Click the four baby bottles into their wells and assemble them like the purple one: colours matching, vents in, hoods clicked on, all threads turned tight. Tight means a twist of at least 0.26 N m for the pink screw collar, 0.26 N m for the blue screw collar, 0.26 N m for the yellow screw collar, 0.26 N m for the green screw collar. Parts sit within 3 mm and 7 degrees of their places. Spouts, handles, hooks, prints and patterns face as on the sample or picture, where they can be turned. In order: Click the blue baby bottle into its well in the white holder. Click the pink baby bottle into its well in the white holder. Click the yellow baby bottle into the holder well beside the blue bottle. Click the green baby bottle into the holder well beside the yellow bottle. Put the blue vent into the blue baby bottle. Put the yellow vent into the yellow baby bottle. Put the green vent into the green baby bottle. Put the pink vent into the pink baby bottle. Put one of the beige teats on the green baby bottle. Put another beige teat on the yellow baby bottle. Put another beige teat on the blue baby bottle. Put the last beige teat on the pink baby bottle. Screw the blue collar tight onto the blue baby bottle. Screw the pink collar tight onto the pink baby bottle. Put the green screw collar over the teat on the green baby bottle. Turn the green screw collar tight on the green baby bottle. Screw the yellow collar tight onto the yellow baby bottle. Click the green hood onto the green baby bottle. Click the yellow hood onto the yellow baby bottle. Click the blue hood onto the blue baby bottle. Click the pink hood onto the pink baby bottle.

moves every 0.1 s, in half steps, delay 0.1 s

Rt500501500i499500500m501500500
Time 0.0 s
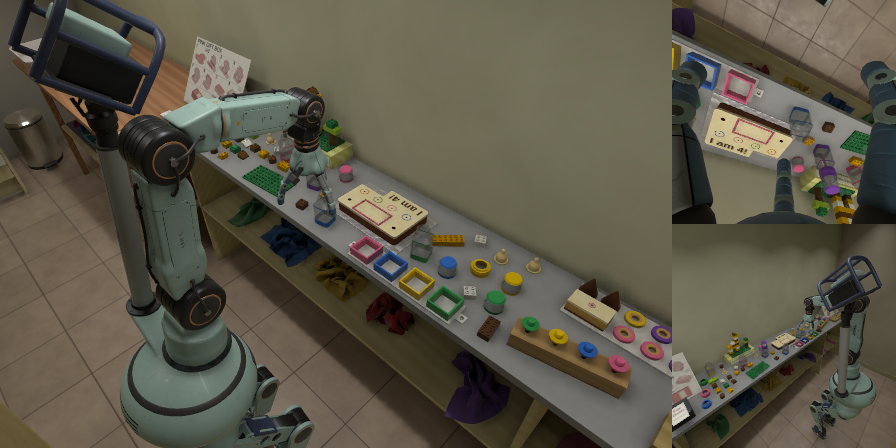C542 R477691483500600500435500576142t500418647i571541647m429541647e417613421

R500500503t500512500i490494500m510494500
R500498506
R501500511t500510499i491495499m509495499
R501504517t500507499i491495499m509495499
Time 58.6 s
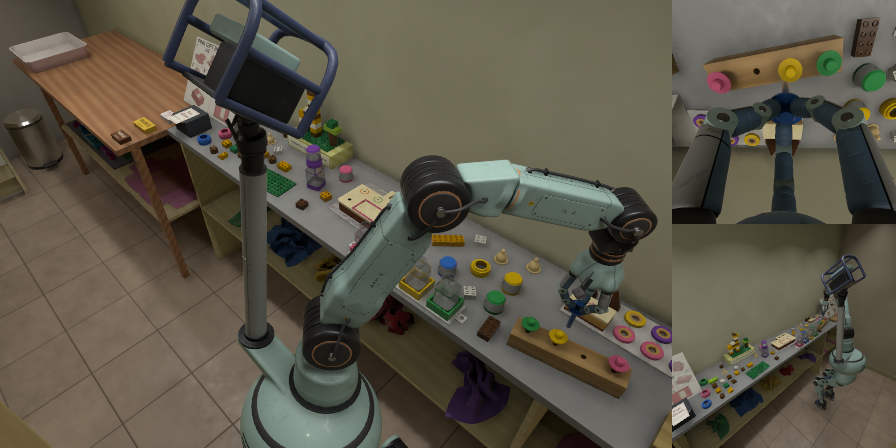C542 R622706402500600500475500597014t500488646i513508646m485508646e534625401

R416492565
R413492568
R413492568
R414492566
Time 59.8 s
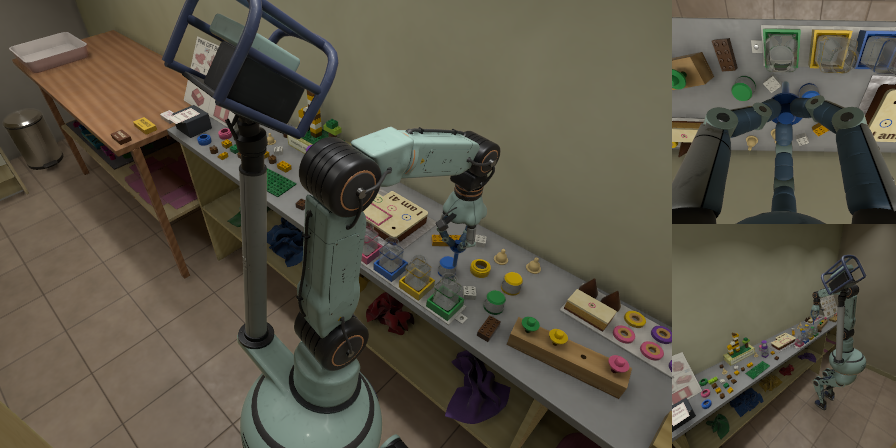C542 R564701448501600499475501597013t500488646i513508646m486508646e497613397

R416492568
R416492568
R416494568
R423500563
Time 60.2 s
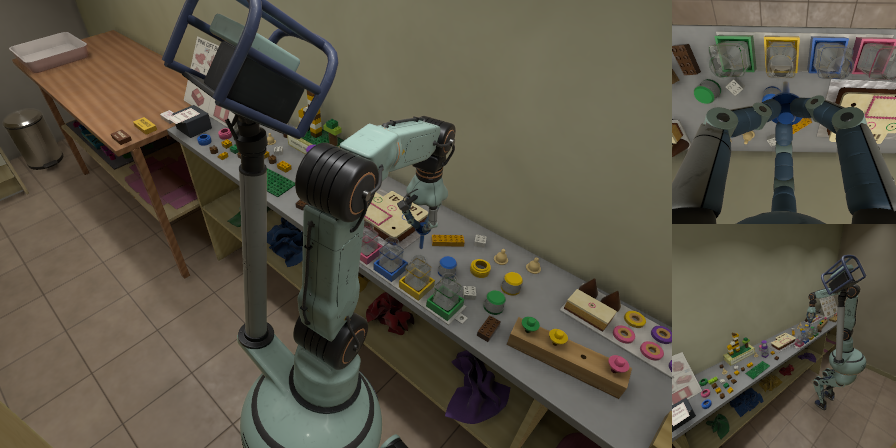C542 R547699461501600500475501597013t500488646i513508646m486508646e497613393

R434508556
R458518537
R476524522
R491516508
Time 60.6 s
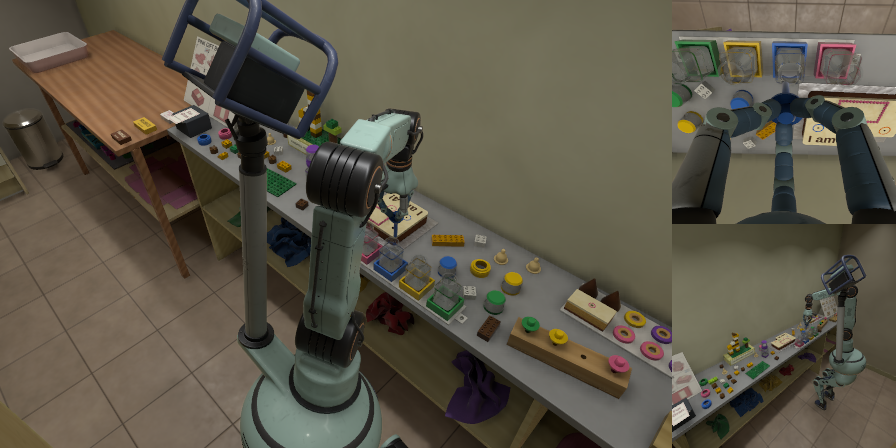C542 R531701474501600500475500597013t500488646i513508646m486508646e500614396

hold
R500500500
hold
R500502500
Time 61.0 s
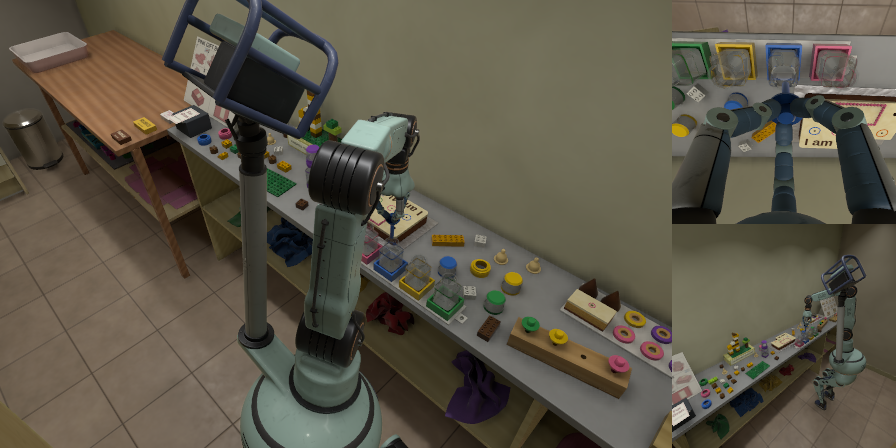C542 R529703475500600500475500597013t500488646i513508646m486508646e501614397

R501516498
R501532496
R501554496
R501568498
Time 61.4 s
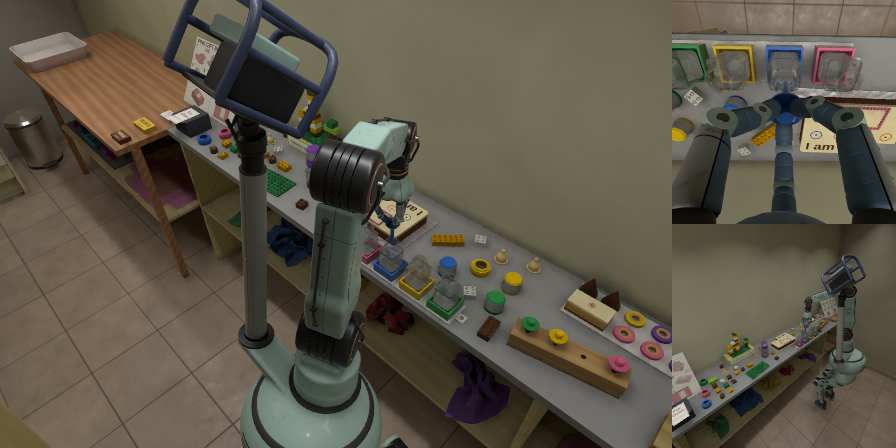C542 R529706474500600500475500597013t500488646i513508646m486508646e501614398

R500564500
R500552500
R500538500
R500524500
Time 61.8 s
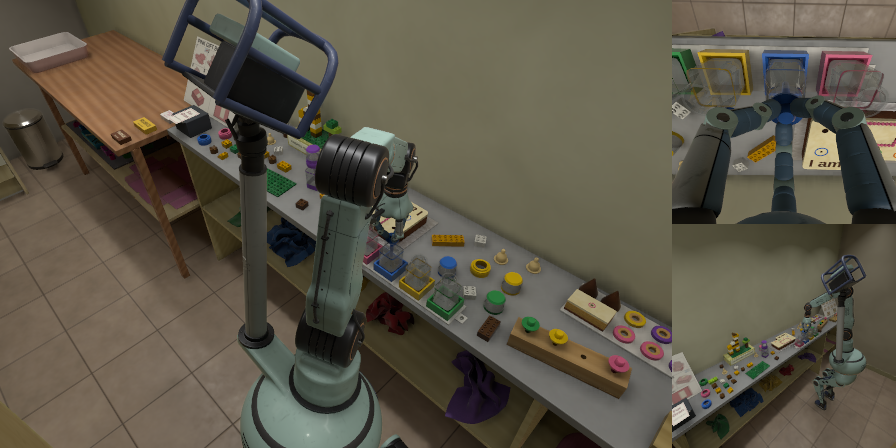C542 R529721474500600500474500597013t500488646i513508646m486508646e503615403

R500512500
R500504500
hold
hold
Rt500505498i494496497m505496498
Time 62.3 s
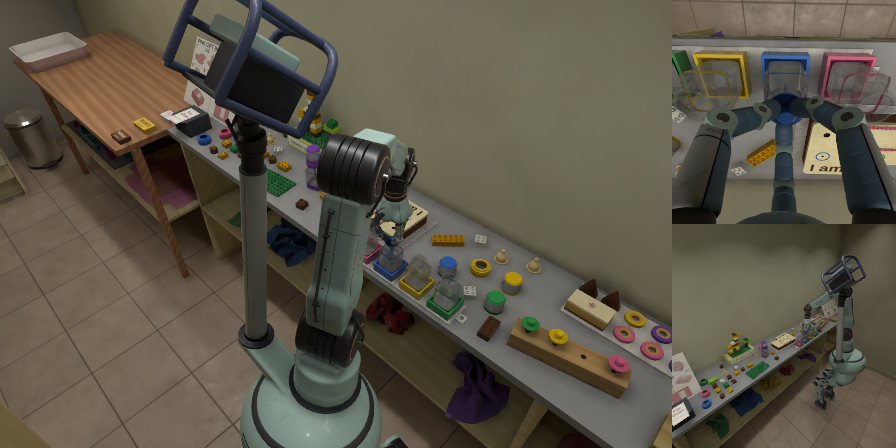C542 R530723474500600500474500597013t500488646i513508646m486508646e504615404

R500498500t500501500i499500500m501500500
Rt500498500i502501500m498501500
R500496500t500496500i504502500m497502500
R500484500t500487499i509505499m491505499
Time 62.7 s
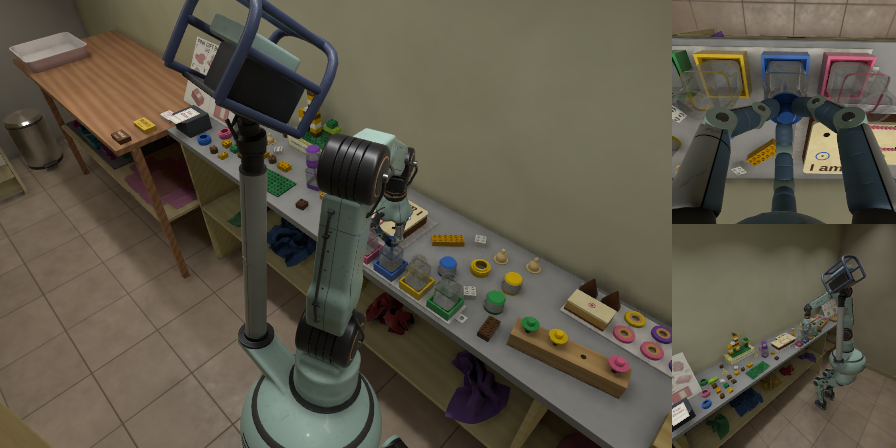C542 R530723474500600500474500597017t500486647i514509647m484509647e504615404

R504470495t500486500i510505500m490506500
R521466481t500491500i506503500m495503500
R543468468
R564482452
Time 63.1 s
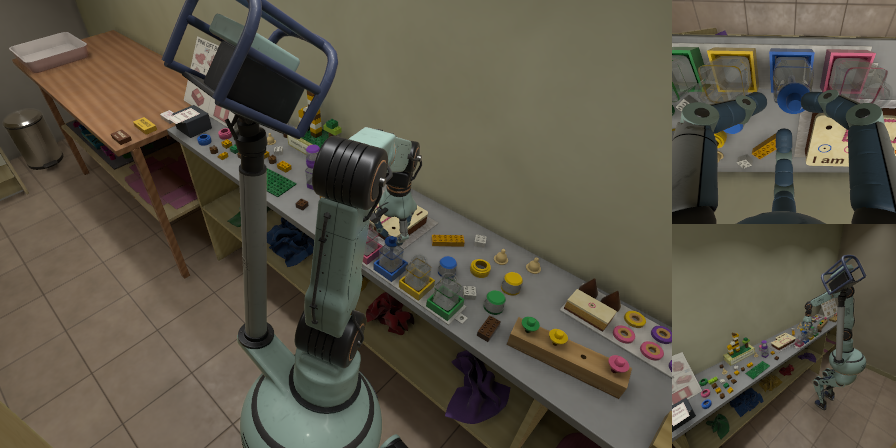C542 R533717471500600500475500597039t500473646i524514646m476514646e502614401

R579496438
R584504432
R587508432
R588510431
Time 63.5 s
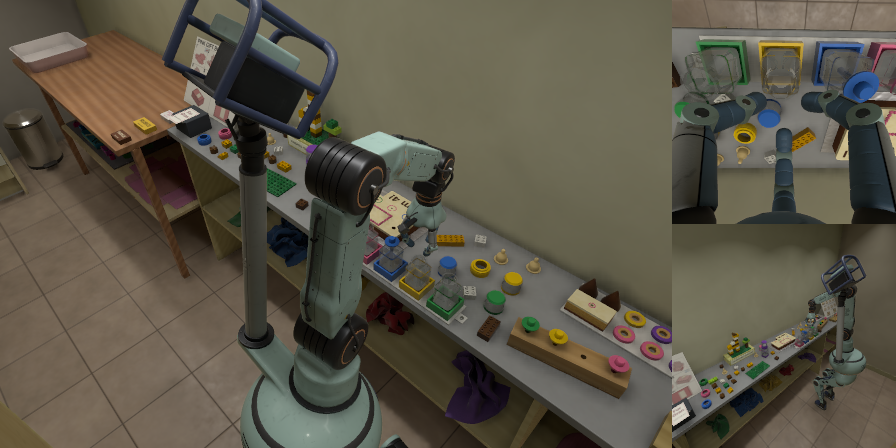C542 R550716458499600501475499597039t500473646i524514646m476514646e500614398

R587508432
R587508432
R587510432
R588510433
